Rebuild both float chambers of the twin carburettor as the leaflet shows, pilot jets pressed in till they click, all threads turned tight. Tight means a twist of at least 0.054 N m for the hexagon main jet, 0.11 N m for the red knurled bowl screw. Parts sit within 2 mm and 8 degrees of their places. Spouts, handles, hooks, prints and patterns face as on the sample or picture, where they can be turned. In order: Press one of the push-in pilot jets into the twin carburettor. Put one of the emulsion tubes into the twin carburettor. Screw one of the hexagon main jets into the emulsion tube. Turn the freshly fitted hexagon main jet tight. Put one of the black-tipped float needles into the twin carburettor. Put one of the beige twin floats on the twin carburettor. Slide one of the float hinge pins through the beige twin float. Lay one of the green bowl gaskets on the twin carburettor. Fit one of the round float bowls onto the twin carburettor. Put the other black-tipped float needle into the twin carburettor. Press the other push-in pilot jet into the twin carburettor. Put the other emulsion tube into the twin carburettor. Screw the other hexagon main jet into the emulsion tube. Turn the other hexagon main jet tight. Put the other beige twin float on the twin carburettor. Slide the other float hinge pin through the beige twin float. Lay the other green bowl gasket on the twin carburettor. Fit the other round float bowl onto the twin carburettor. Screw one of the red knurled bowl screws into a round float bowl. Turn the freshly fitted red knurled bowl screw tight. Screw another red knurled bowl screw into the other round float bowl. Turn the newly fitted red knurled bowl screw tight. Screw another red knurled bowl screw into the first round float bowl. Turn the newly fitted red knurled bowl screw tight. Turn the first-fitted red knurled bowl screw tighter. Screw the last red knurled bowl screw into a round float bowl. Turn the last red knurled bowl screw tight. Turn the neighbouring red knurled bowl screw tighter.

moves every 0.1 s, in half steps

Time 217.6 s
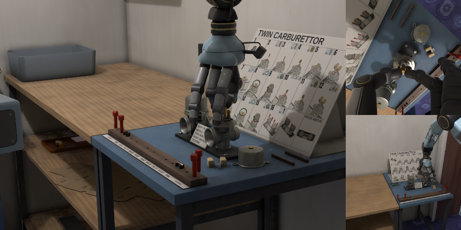C513 R534576587499600500449500414004t500485658i530595676m500513661r470595676e446435561

hold
Rt500511493i500499500m500480488
R498500499500496500500t500503499i500501500m500495498r500500499
R500498500500482500500t500499500m500500501r500500499
R500496500500448500500m500501500
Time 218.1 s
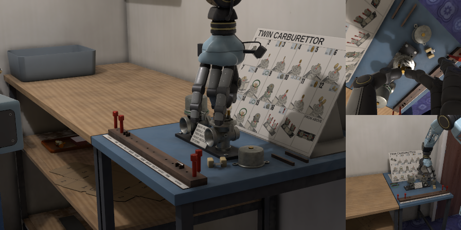C513 R534576587499600500456500410005t500484658i530596676m500513661r470594676e446435561

R500494500500414500500t500498500m500502500
R501494498500398500500
R502496501500396500500t500496500i500507496m500504500r500507497
R500500500500396500500t500498499i500516491m500503499r500514493
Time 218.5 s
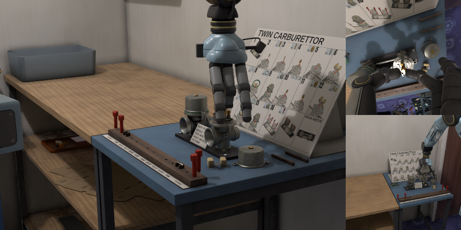C513 R534575587499600500524500403010t500482658i530599674m500515661r470598674e451431554

R500500500500396500500i500520488r500521488
R501498498502394501500i500516489
R500498500502392501500i500513490r500512491
R502500501500392500500i500509493r500509493
